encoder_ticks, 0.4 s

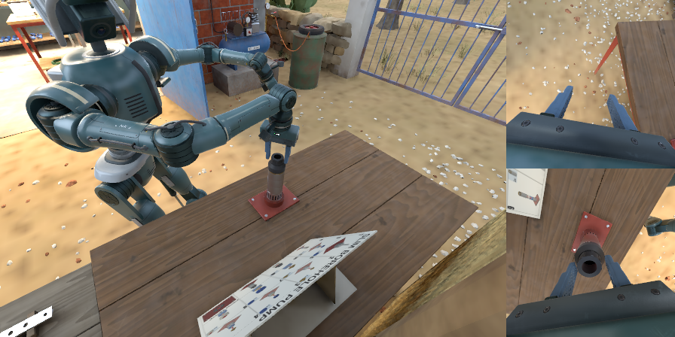R joints 89 9 -82 58 -95 96 149, 574 -54 230, 0 -1 -100, -98 20 0, 52. L joints 57 70 -57 100 -124 74 53, 533 440 196, 47 20 -86, 40 -91 1, 64. Torso joints 440. Base. Camera 603 -638 725, -14 71 -69, 98 18 -1
3056,2155,1112,2703,962,3140,3744,52,2700,2843,1403,3183,641,2894,2648,64,440,0,0,2048

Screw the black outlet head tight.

3062,2157,1100,2705,974,3136,3216,52,2700,2843,1403,3182,641,2894,2647,64,439,0,0,2048
